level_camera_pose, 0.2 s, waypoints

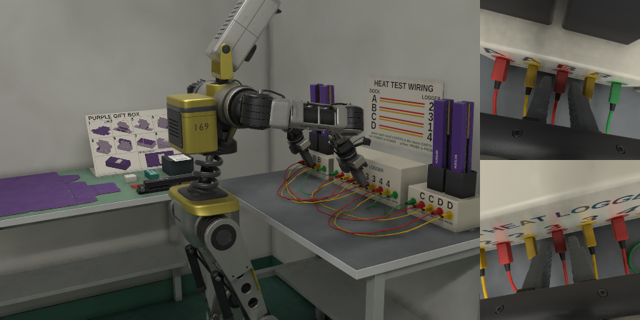R 437 535 1843, 46 86 21, 43 0 -91, 23. L 285 534 2163, 45 86 22, 43 0 -90, 23. Base. Camera 1401, -1 23 97, 100 3 0
R609634711546586521543500409023 L571633791545586522543500410023 B500500500

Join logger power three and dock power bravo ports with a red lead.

R604626707546586521542500409023 L564626789546586522543500410023
